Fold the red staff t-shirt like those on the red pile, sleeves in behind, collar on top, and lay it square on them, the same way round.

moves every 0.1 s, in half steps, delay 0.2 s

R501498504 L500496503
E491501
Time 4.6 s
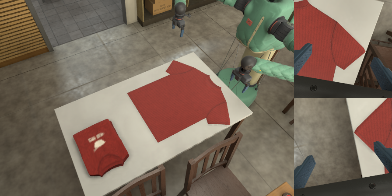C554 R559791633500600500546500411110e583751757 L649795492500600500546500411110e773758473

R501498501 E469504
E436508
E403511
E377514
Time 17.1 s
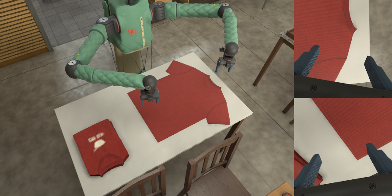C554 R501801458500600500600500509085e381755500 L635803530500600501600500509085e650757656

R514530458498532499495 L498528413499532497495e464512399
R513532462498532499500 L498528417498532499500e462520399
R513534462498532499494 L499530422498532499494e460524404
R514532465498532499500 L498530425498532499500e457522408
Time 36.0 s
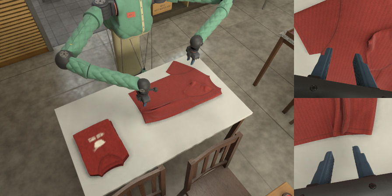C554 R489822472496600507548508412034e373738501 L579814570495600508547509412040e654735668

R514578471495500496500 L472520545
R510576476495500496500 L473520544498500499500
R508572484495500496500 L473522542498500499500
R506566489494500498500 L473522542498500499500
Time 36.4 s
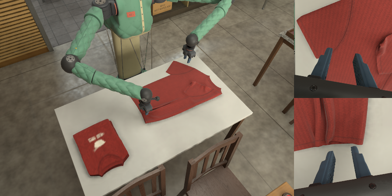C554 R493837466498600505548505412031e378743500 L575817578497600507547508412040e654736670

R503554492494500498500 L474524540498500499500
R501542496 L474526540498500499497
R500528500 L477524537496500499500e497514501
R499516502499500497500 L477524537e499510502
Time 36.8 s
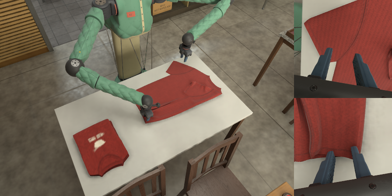C554 R494852463499600501548501412031e382751500 L569823587497600506548506412040e654740674

R501506498499500497497 L478526535498500499500
R501504496498500499496 L478528533
R505504491500500500509 L482530528499500497500
R507504485 L482530528
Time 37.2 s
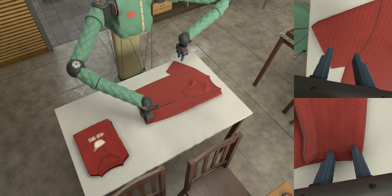C554 R495855462501600500548500412028e383753500 L564830595498600504548504412037e654743677

R508504482 L483530526498500499500
R511504480 L483528524
R513504481 L483530524498500499500
R513504481 L486528523496500499500
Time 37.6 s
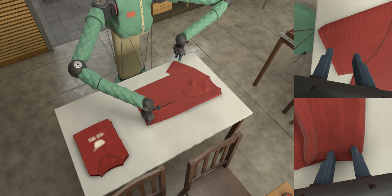C554 R497856459500600500548500412030e385753499 L561836600499600503548503412037e654747677

R512504477 L487526519
R511504479e533506496 L489520513
R511504480 L492518510e496506486
R510504484 L493514508499500497500
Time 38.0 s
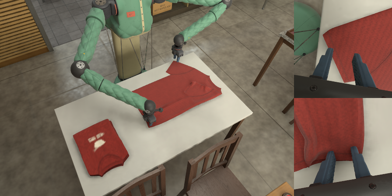C554 R500856454500600501548500412030e391754499 L558843605499600501548501412037e653752678

R504504489 L496508505
R502504494 L496502505
L497498503
R498504499
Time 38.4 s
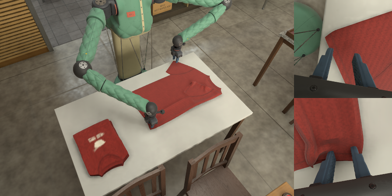C554 R502856451500600501548500412030e393754498 L558846606500600500548500412037e653752678

L498498499
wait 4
L496498501
hold
hold
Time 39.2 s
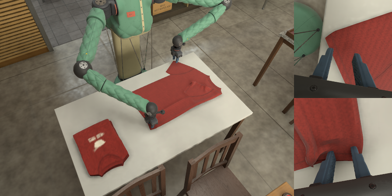C554 R502856451500600500548500412030e394754498 L558847606500600500548500412037e653752677

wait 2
R492504497
R489504496
R485504495
R482502496
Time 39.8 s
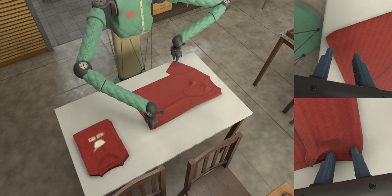C554 R502856451500600500548500412030e393754498 L557847606500600500548500412037e653752677

R486500497
R492496499
R495488503
R494480504
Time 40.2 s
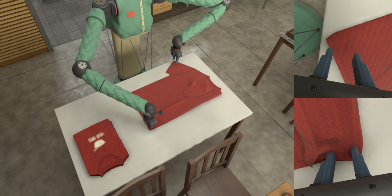C554 R500855450501600500548500412030e391753498 L557847606500600500548500412037e653752677

R493472508
R492466512
R489462520
R483460530500500500503
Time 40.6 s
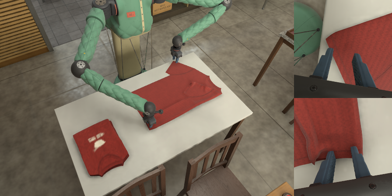C554 R499852451501600500548500412030e390752498 L557847606500600500548500412037e653752677

R476462540
R473466550
R468470559
R462474568e461486508
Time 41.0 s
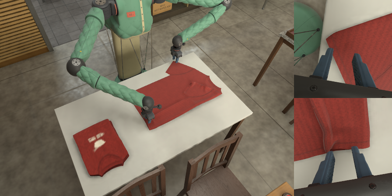C554 R495844458501600500548500412033e381747500 L557847606500600500548500412037e653752677

R458480575e461490510
R457484578e456492513
R455492584
R454496588502500501503
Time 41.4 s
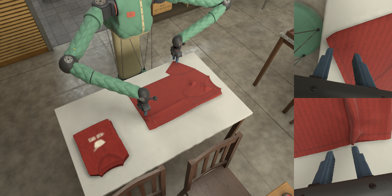C554 R489839470501600500548499412033e372744502 L557847606500600500548500412037e653752677

R454500588
R451504589
R453510590e463506517
R454514588500500500500e467506516
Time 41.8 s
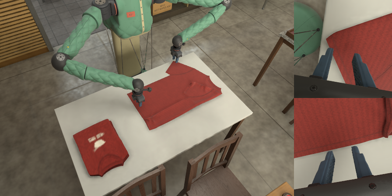C554 R478839491501600500548500412036e357744507 L557847606500600500548500412037e653753677

R458516581e470508515
R462516574
R468516563
R473516550
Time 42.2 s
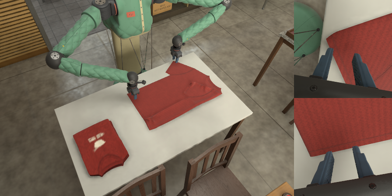C554 R469842507501600500548499412036e350744511 L557847606500600500548500412037e653753677

R478514539
R483510530
R490506522
R494504513
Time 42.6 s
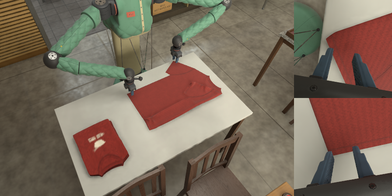C554 R463846519501600500548500412036e344747514 L557847606500600500548500412037e653753677

hold
hold
hold
R499502502 L499502502
